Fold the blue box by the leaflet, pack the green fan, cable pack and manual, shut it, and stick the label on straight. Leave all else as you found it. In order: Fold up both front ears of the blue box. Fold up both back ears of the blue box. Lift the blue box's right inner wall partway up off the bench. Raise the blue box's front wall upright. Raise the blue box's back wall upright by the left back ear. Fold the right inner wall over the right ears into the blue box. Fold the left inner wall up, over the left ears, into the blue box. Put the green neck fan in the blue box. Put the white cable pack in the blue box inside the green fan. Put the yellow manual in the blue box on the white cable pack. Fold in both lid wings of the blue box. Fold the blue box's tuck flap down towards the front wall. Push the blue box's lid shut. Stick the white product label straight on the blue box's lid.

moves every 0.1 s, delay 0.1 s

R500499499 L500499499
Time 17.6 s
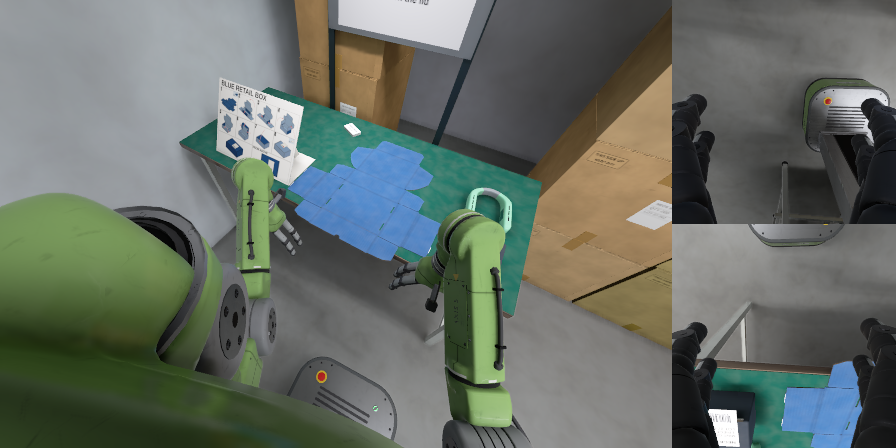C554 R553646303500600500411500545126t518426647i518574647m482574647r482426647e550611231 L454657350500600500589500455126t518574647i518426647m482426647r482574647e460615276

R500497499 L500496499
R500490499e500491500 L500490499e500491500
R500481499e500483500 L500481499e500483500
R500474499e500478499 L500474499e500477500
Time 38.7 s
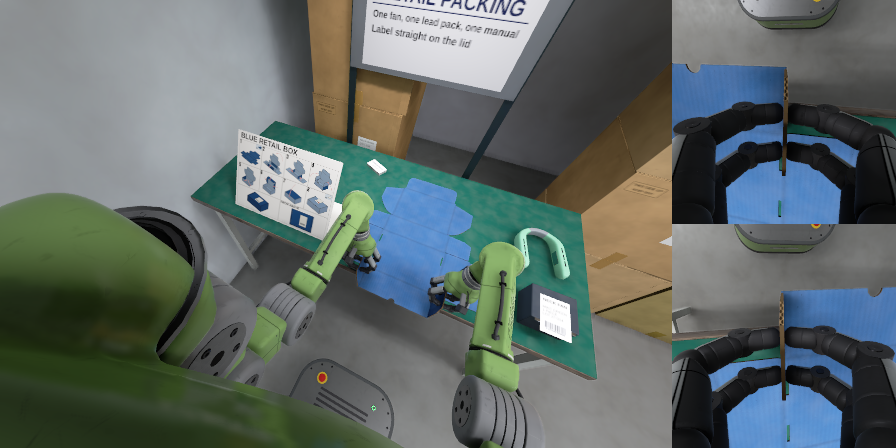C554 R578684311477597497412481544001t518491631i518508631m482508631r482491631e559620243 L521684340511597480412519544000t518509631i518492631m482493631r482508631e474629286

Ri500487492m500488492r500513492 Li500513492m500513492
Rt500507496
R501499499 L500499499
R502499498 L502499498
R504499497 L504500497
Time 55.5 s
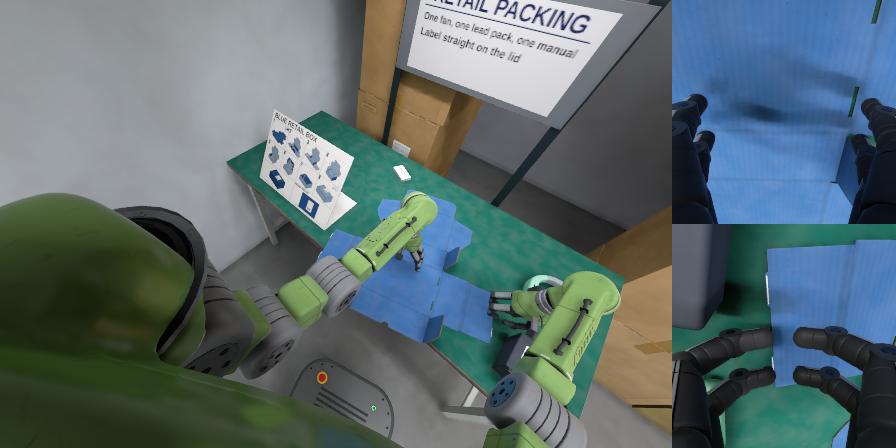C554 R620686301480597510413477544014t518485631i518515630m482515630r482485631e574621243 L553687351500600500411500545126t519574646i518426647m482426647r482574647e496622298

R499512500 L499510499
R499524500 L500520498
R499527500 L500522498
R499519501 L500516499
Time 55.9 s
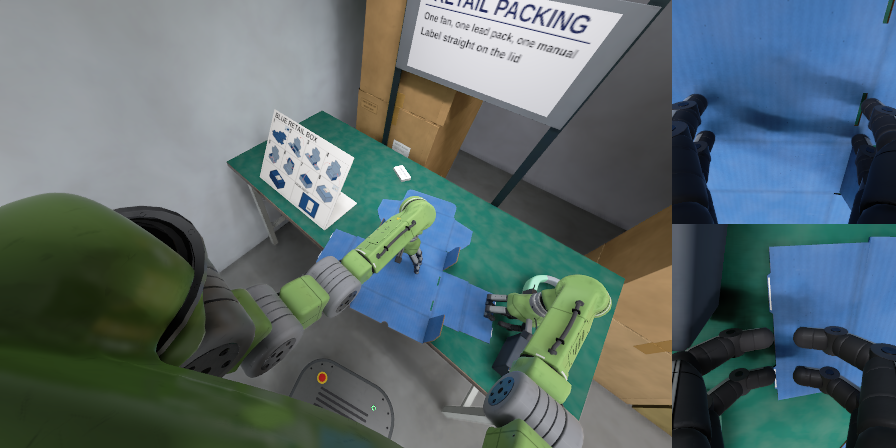C554 R620693301479597510413477544014t518485631i518515630m482515630r482485631e575623244 L553692350500600500411500545126t519574646i518426647m482426647r482574647e497623298

R497512500 L498511500
R496506501 L497512499
R494503503 L498513499
R493502505
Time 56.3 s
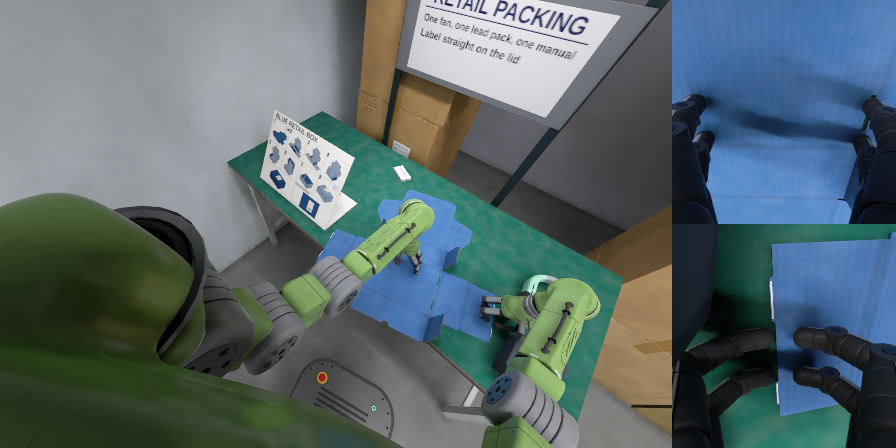C554 R620697303480597511413477544014t518485631i518515630m482515630r482485631e576625246 L554694352501600501411500546126t519575646i518426647m482426647r482575646e498624300

R492502505t500499500 Lt499499501r500498501
R492502505500500500500 L497513499r500497501
R492500505 Lt499498502
R493497505t500503499 Lr500496501
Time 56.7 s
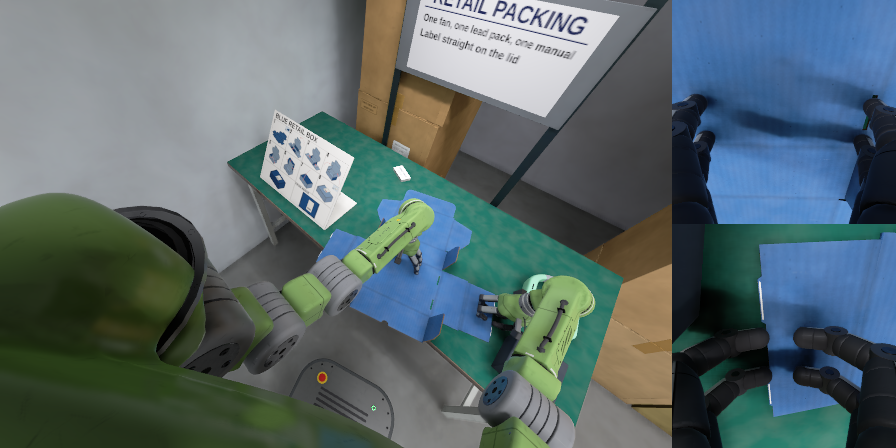C554 R618697304481598510413478544018t518481631i518515630m482515630r482481631e574625246 L554694352501600500411500546126t519576646i518426647m482426647r482576646e498623301

R494494504500500502500t500505498r500505498 Lt499497501m500499499
R494492504501500503500t500507497r500507497
R493489504502500505500t500509496r500509496 Lt499496501r500496502
R493487505503500506500t500510496r500510496
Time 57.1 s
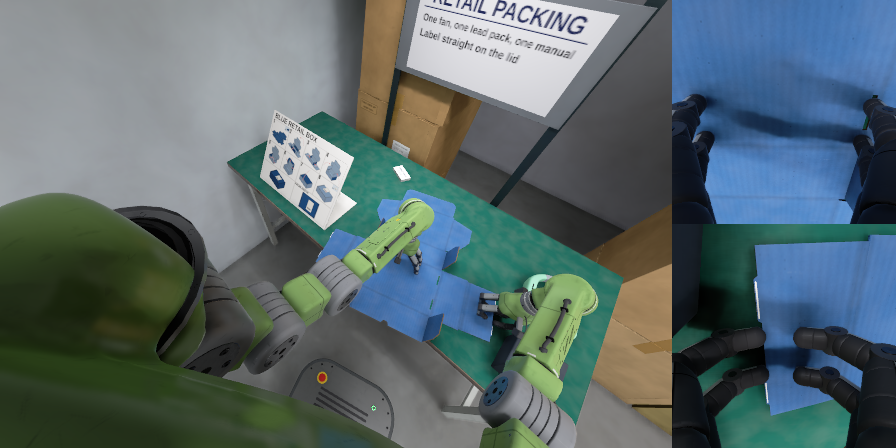C554 R616694304479597511414476544020t518479633i518515630m482515630r482479632e574624246 L554694352500600500411500546126t518576646i518426646m482426646r482575646e497623301

R492485506505500509500t500511496r500511496 Lt499495502r500495502
R490485507506500511500t500511496r500511496
R487486508506500513500r500511496 Lt499494502r500494502
R486486509506500514500t500508497 Lt500493503m500500501
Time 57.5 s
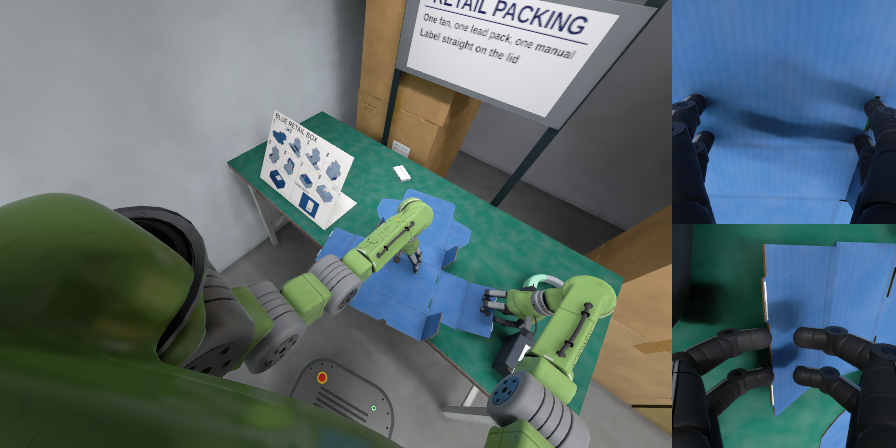C554 R615688305470594516416465543016t519484630i518515630m482515630r482483630e576621246 L554694353501600500411500546126t518577646i518426646m482426646r482576646e497623301

R484487509507500514500 Lr500493503
R483488510507500514500t500502501r500503501 Lt500492503r500493503
R483490510507500514500t500499503r500500503 Lr500492503
R482492510507499515500t500497504r500497504 Lt500491503
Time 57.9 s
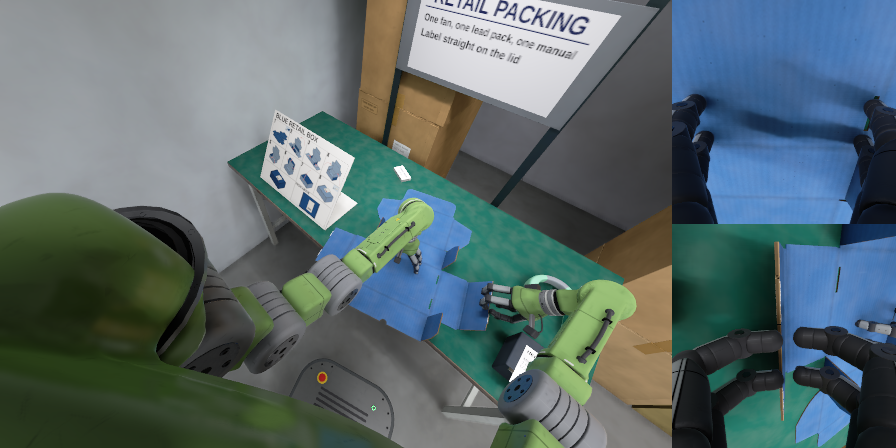C554 R610680308451584526426445538007t518492626i518515630m482515630r482492626e580618245 L554694353500600500411500546126t518576646i518425646m482425647r482575646e498623301

R482495509507499515500t500495505r500496505 Lr500492503
R483498509506500513500t500493505r500494505 Lt501491503m500502501
R485503507504500509500t500492505r500493505
R487508505501500503500t500492504r500491505 Lt501491503i500502501
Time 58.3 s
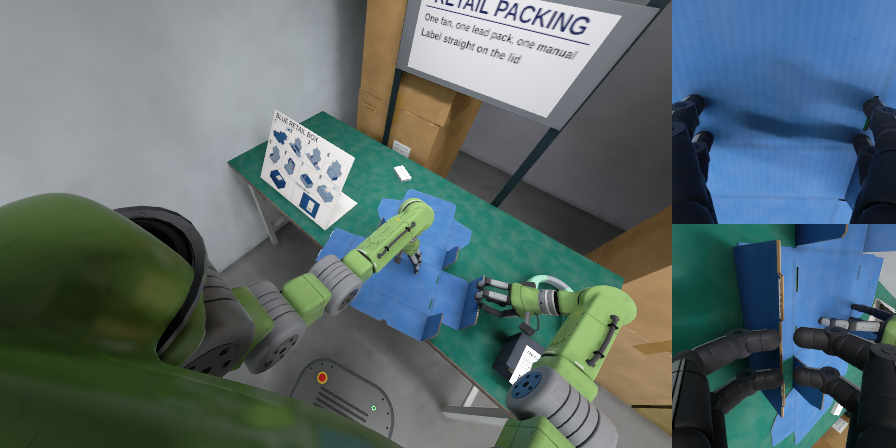C554 R603677312438571533437429532011t518488630i518515630m482515630r482491628e582616246 L554694353500600501411500546126t518576646i518425646m482425646r482575646e498623300

R494511503497500494500t500498500r500492504 Lt501490503r500492503
R500512501493500487500 Lm500503500
R502513499491500484500
R503512499492500484500r500500499 Lt500489504i500503502m500503501r500491504
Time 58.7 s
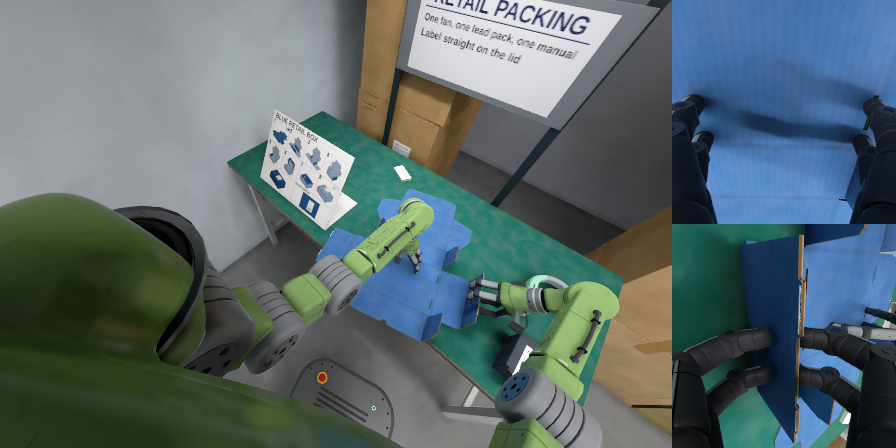C554 R601682312445579528430438536015t518484631i518515630m482515630r482482633e579618246 L554694352500600501411500546126t519575646i518425646m482425646r482575646e498623300

R502508499495500489500r500502498 Li500503501
Lm500503502
R501501500499500499500r500502498 Lt500489504
Rt500501499 Li500504502m500504502
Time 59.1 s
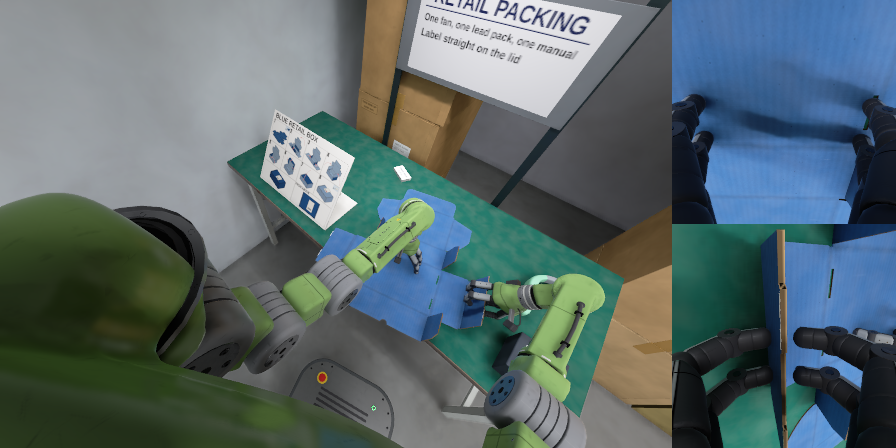C554 R602685311455586523423450539016t518484631i518515630m482515630r482483632e575620245 L554694352500600501411500546126t519575646i518425646m482425646r482575647e498623300

Rr500502498 Lm500504501r500490503
Rr500502499
Rt500501500 Lt500488504m500504501
R500500502r500502500
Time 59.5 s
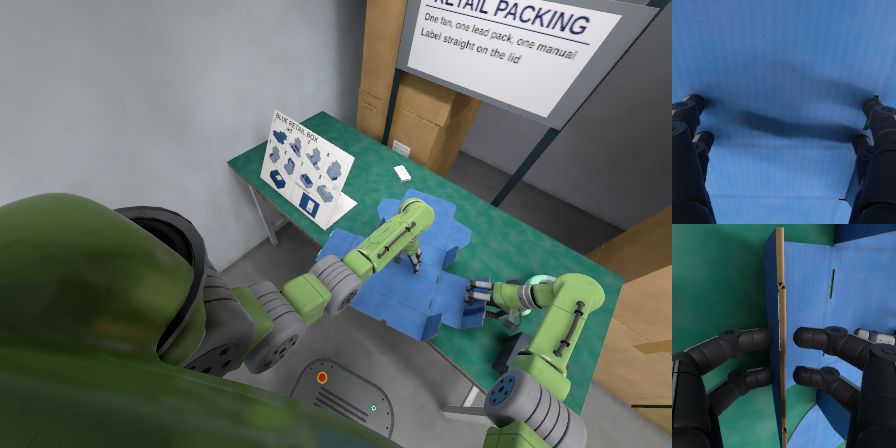C554 R603685311455587523423450539015t518484630i518515630m482515630r482484630e575620245 L554694352500600501411500546126t519575646i518425646m482425646r482575647e498623300

R501501502 Lm500504502
Rr500502500
R500501501
Li500505502r500490503
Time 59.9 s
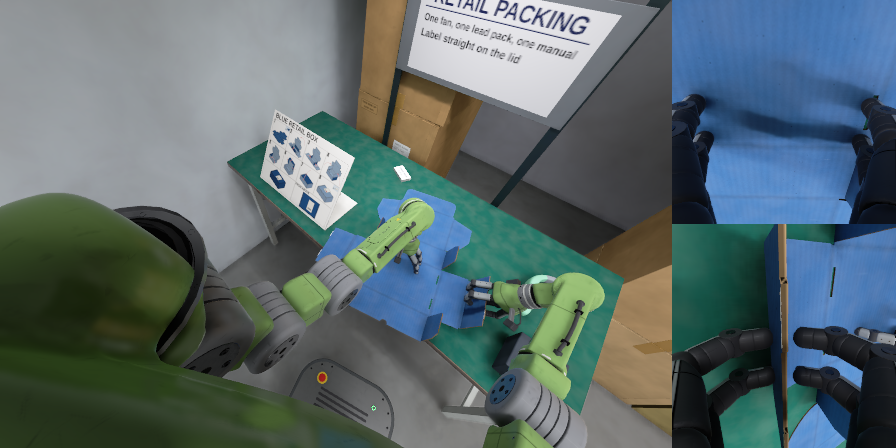C554 R603685312455587523423450539014t518485630i518515630m482515630r482485630e575620246 L554694352500600500411500546126t519574647i518425646m482425646r482574646e498623300

Lm500505502
R500502500498500496500i500495500m500495500r500501500
R502504499495500490500r500500501
R503505499492500485500
R504505499491500483500i500495500m500495500 Lt500489503
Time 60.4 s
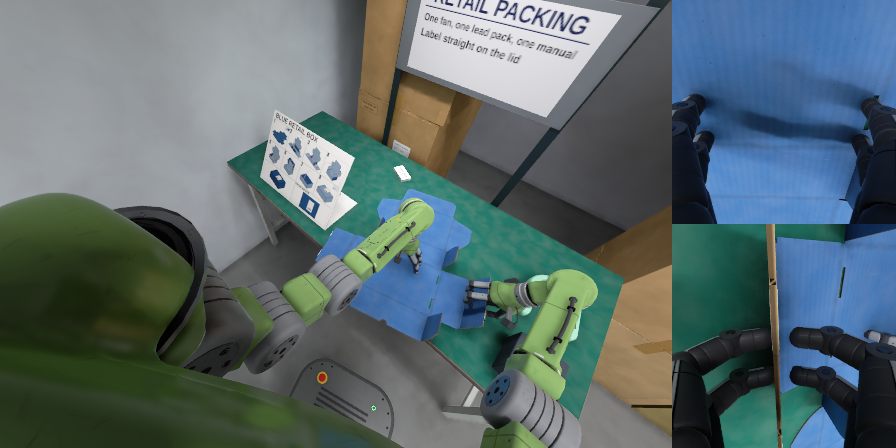C554 R604686311463591519419459541011t518485630i518512630m482511630r482485631e573621245 L554694352500600500411500546126t519574647i518425646m482426646r482574646e498623300

R503503499493500485500i500495500m500495500r500500499 Li500505502
R501502500496500491500i500495500 Lm500505502
R499495501498500496500i500499500m500499500r500502499 Li500506502
R495486503t500508496i500490493m500490493r500513493 Lt499489503
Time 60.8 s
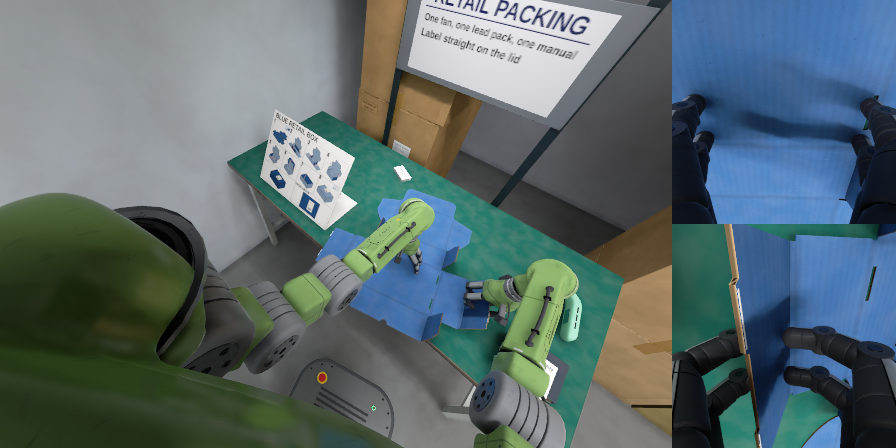C554 R605687311479597511413477544006t518485630i518506631m482507630r482484631e569622245 L554694352500600501411500546126t519573647i518425646m482426646r482574646e498623300

R492478504t500516490i500481484m500481484r500524485 Lr500490504
R490475506t500520486i500475477m500475477r500529478 Lt499490503
R489475506t500516489i500476479m500477480r500526481 Lt500490503r500490504
R487475507m500476479r500525481
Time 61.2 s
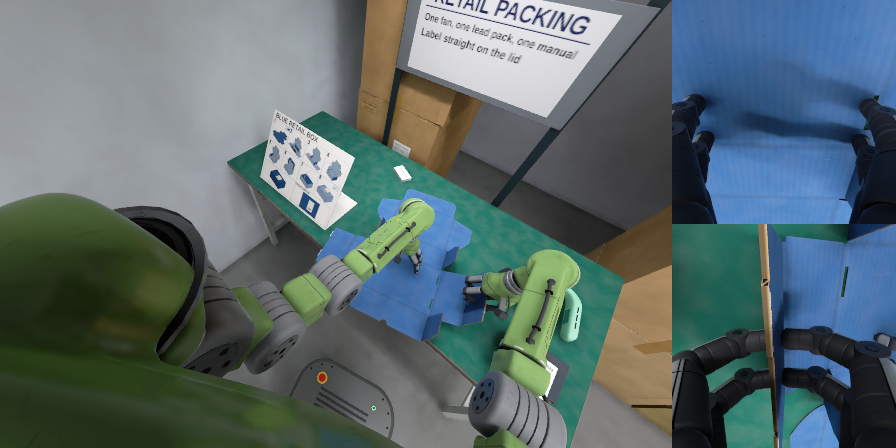C554 R601679312480597510413478545000t519490628i518505629m482504628r482489629e567619245 L554694352500600501411500546126t518573647i518426646m482426646r482574647e498623300

R484478508500500499500 Lt500491503i500506502m500506502
R481481510499499498500i500475478
R479483511498499497500
R477487512498499496500 Lt500491503
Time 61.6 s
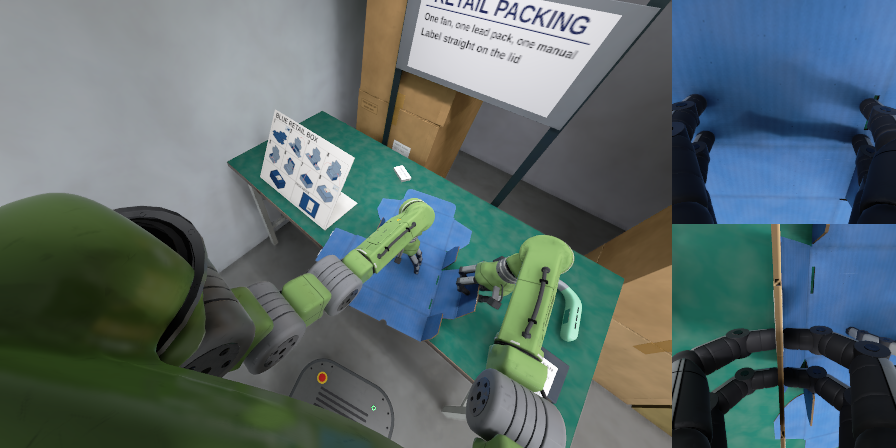C554 R594671316482598509413480545000t519490629i518505629m482504629r482490629e565616245 L554694352500600501411500546126t518573647i518426646m482426646r482574647e498623300

R475489513497500494500
R473493513496500491500 Lt500492503
R473497513495499489500
R474500513494499489500e488503511 Le499502499
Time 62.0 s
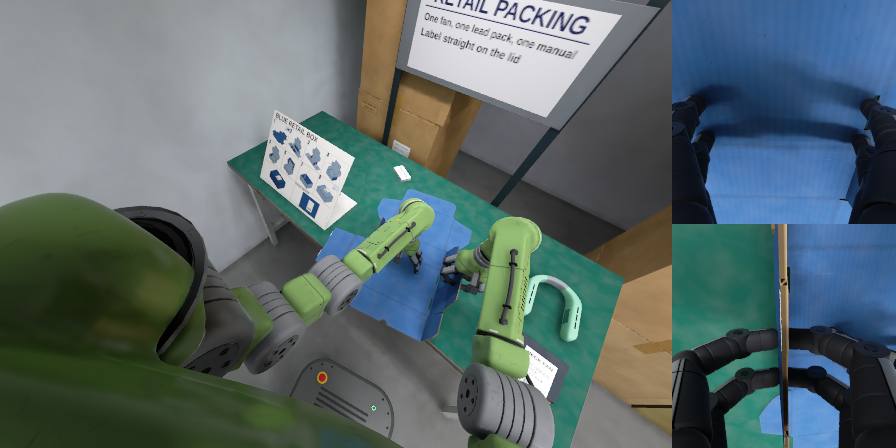C554 R584667321493600504411492546000t519490628i518505629m482504629r482490629e560614248 L554694352500600501411500546126t518573647i518426646m482426646r482575647e498623300

R480502510496500491500e491502510 Li500506503
R489502505498500496500e495502504
Re499501500
Le497508497
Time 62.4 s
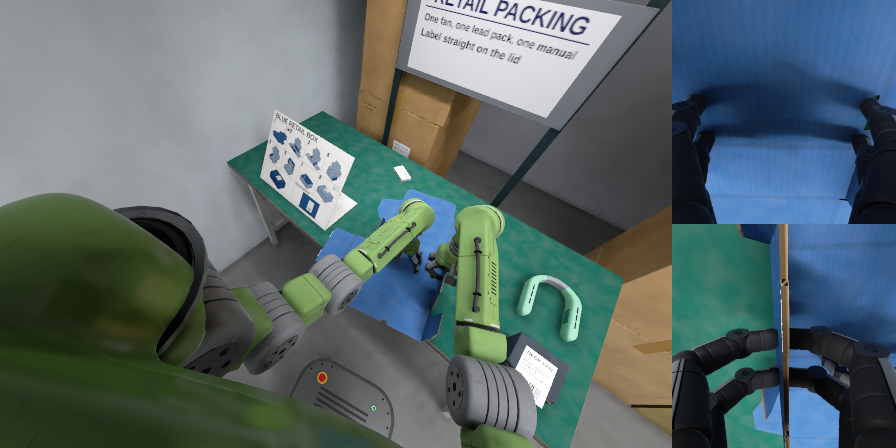C554 R578667324504600498411504546000t519490628i518505629m482504629r482490629e557614251 L554694352500600500411500546126t518573647i518426647m482426647r482574647e498623300

Lm500505502r500489503
Ri500475477m500475478
Lt500493502
R501497497501499501500t500508495i500486489m500486489r500514491 Lm500504502
R504486494502499503500t500501500i500499500m500499500r500501500 Li500506502
